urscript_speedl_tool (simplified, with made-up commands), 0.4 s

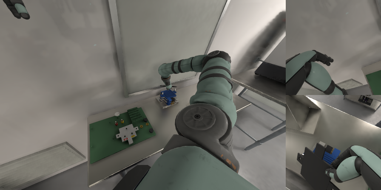R 207 468 643, 13 67 73, 28 68 -67, 0, tips 14 35 103, 14 46 105, 4 43 104. L -257 3 268, 0 100 0, 72 0 -70, 81, tips 13 10 103, 18 -89 104, 3 -90 105. Base. Head -46 41. Camera 691, 0 66 75, 100 0 0

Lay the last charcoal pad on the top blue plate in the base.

right: speedl(in_tool([-0.006, 0.036, 0.012, 0.55, -0.08, 0.37]), a=5)
right: rq_move(255)
right: set_thumb([0.000, 0.000, 0.000])
right: set_index([0.000, 0.000, 0.000])
right: set_middle([0.000, 0.000, 0.000])
left: speedl(in_tool([0.000, 0.000, 0.000, 0.00, 0.00, 0.00]), a=5)
left: rq_move(0)
left: set_thumb([0.000, 0.000, 0.000])
left: set_index([0.000, 0.000, 0.000])
left: set_middle([0.000, 0.000, 0.000])
set_base([0.000, 0.000, 0.000])
set_head([0.00, 0.00])
